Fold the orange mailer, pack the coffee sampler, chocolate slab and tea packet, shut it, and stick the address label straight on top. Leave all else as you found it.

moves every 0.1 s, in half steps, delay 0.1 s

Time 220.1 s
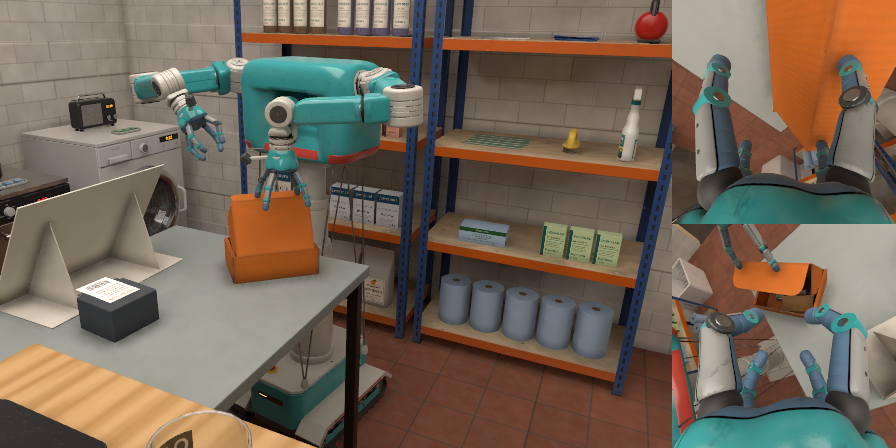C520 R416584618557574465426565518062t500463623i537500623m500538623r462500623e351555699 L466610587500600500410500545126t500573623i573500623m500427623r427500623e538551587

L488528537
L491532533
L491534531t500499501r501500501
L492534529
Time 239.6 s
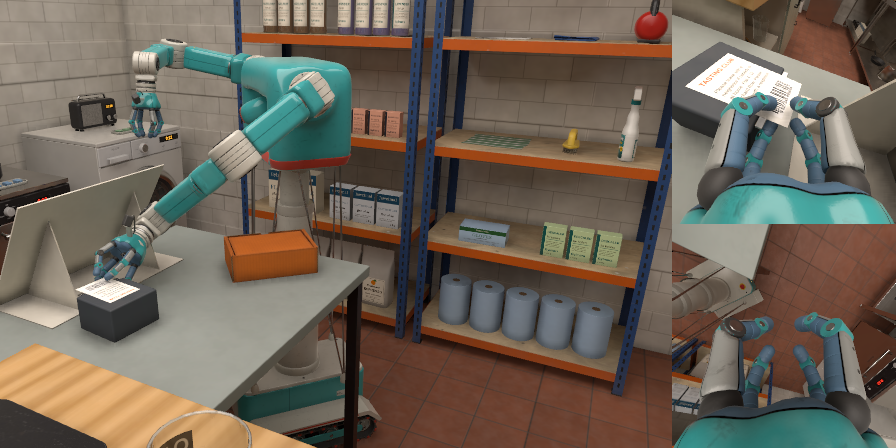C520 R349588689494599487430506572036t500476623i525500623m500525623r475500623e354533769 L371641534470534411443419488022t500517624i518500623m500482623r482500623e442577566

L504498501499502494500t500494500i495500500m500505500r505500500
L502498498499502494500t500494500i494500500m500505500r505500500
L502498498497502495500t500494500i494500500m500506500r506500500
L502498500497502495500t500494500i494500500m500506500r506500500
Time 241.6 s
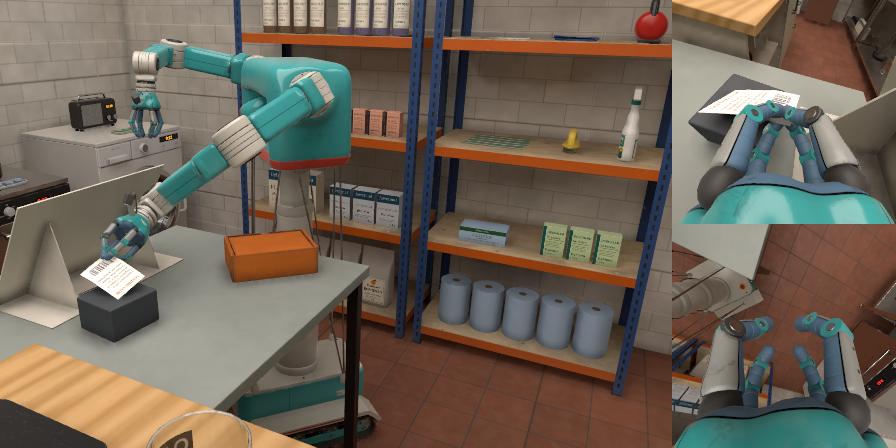C520 R349589689495599487430506572036t500476623i525500623m500525623r475500623e354533769 L375627534469534411438422492000t500504622i507500622m500495622r493500622e445568560

L555440508500510500500
L563442510500514500500
L563442511500514500500
L565444512500514500500
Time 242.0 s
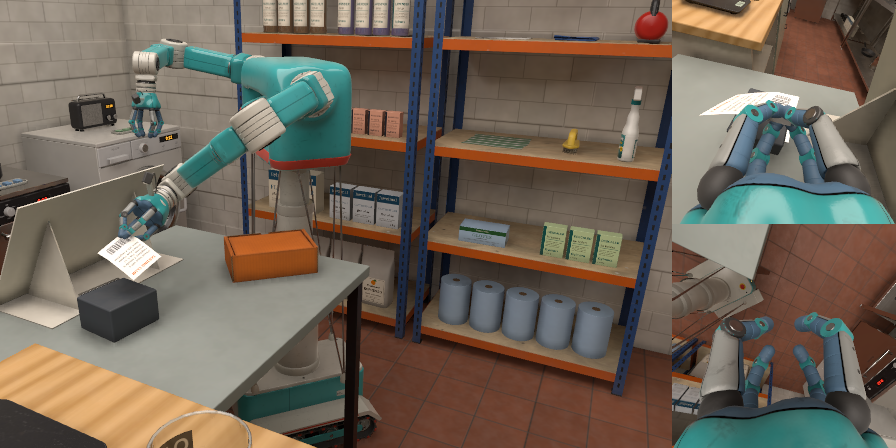C520 R349588689495599487430506572036t500476623i525500623m500525623r475500623e354533769 L386615536461534414437422497000t500504622i507500622m500495622r493500622e457557553

L561448511500514500500
L539468508
Li464500462m501536461r536501464
L500498500500500500500
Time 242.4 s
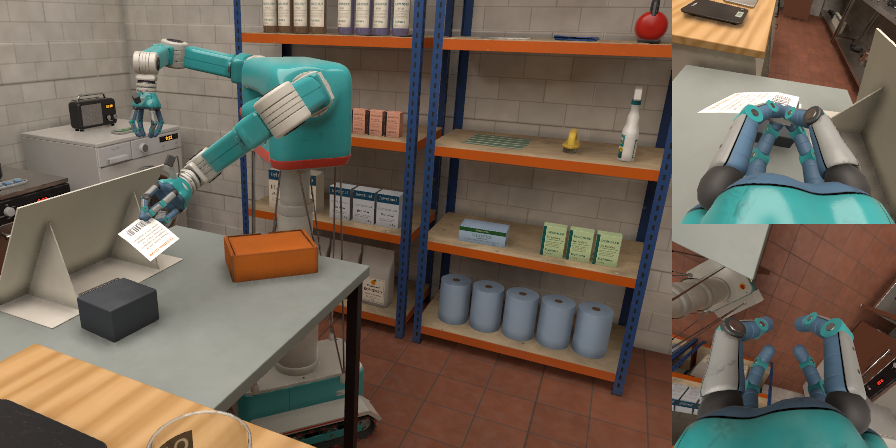C520 R349588689494599487430506572036t500476623i525500623m500525623r475500623e354533769 L396606538455535418437422502000t500504622i507500622m500495622r493500622e470548549

hold
hold
B499500504
Lm501536461r536501464 B498500511
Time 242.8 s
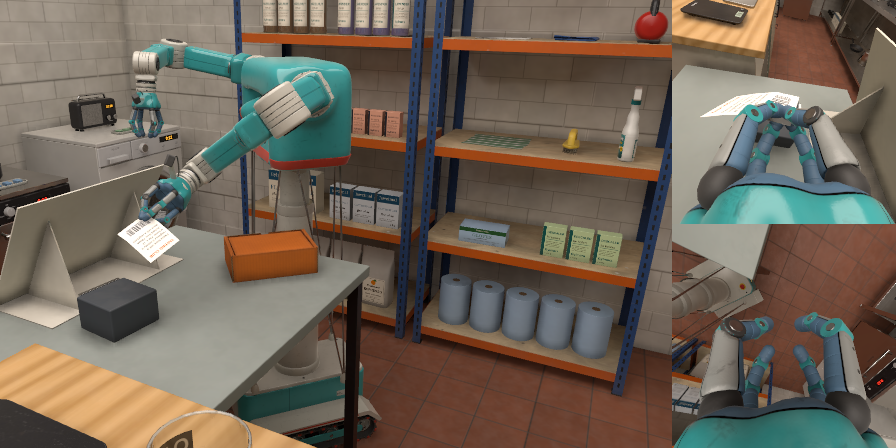C520 R349588689494599487430506571036t500476623i525500623m500525623r475500623e354533769 L396606538455534418437422502000t500504622i507500622m500495622r493500622e471548549

Lm501536461r536501464 B497500521
Lm501536460r536501464 B495500530
R504496499 L506496501t501472475m501536460r536501464 B493501537
Lt501472475m501536460r536502464 B492503544
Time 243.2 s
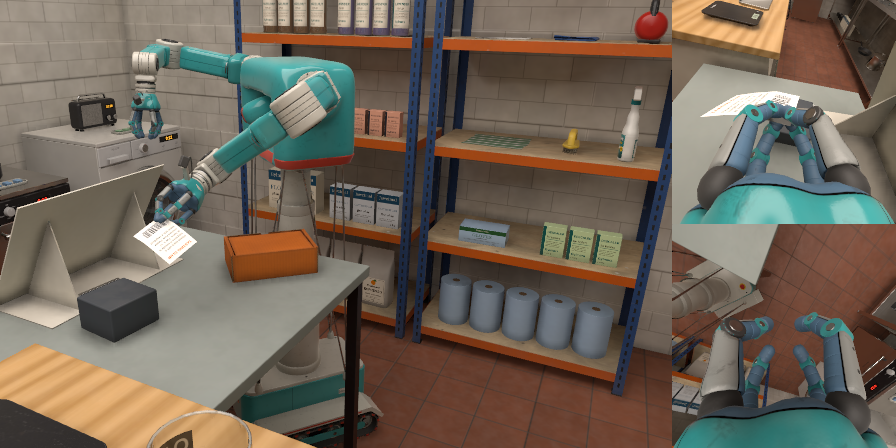C520 R351588683495599487426506567036t500476623i525500623m500525623r475500623e352533764 L407606535460535415437422498000t500504622i507500622m500495622r493500622e479548551

L502498500t501472475m501536460r536502464 B491504552
L500500498t501472475m501536460r536502465 B490505560
Lt501472475m501536460r536502465 B488506569
L502498500t501472475m501536460r536502465 B487508576
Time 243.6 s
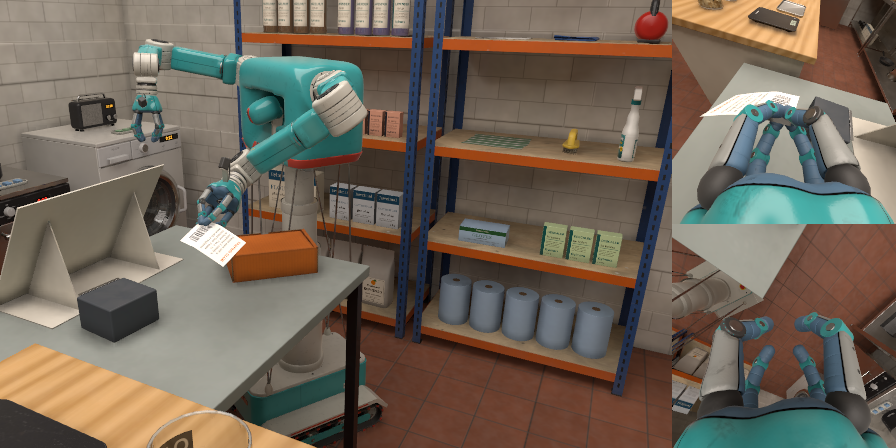C520 R357588671497599486417506556036t500476623i525500623m500525623r475500623e346533751 L433607532473535410438422489000t500504622i507500622m500495622r493500622e501548557

R502498500 L502496500t501472475m501536460r536502465 B487510586
L502498498t501472475m501536460r536502465 B486511593
R501498496 Lt501472475m501536460r536502465 B484513596
L502496502t501472475m501536460r536502465 B483515600
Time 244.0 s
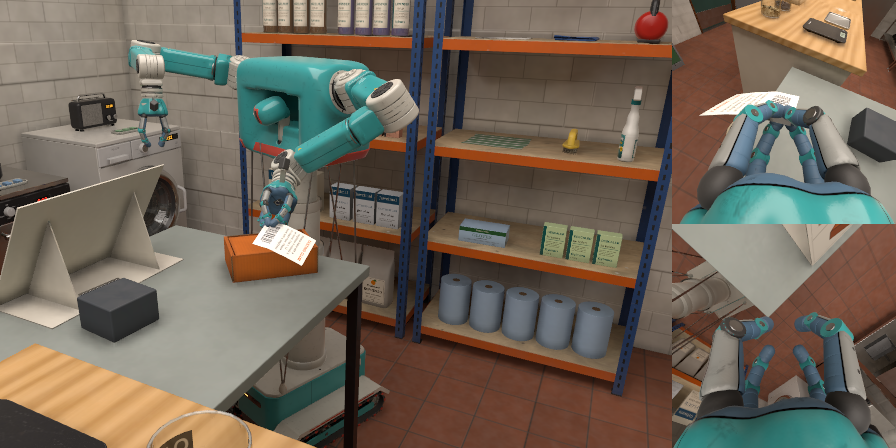C520 R367588653500599486408506539036t500476623i525500623m500525623r475500623e341533731 L470607532491535407441422477000t500504622i507500622m500495622r493500622e530548570

L502496502t501472475m501536460r536502465 B482517605
R500498498 Lt501472475m501536460r536502465 B482519609
Lt501472475m501536460r536502465 B482521612
R500498500500498500500 L502498500t501472475m501536460r536502465 B482524610
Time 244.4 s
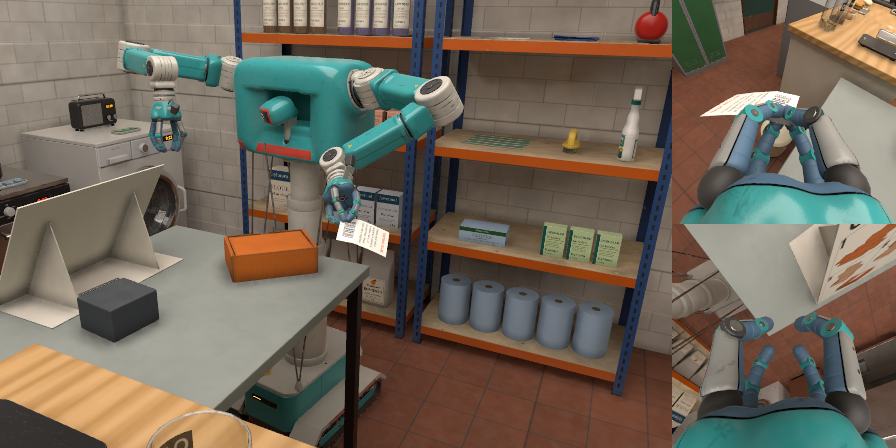C520 R383588636503599486401506516036t500476623i525500623m500525623r475500623e340533706 L511606542513534407448422464000t500504622i507500622m500495622r493500622e560548592

R500498500 Lt501472475m501536460r536502465 B482527605
Lt501472475m502536460r536502465 B483529604
Lt501472475m502536460r536502466 B484531601
Lt501472475m502536459r536502465 B485534596
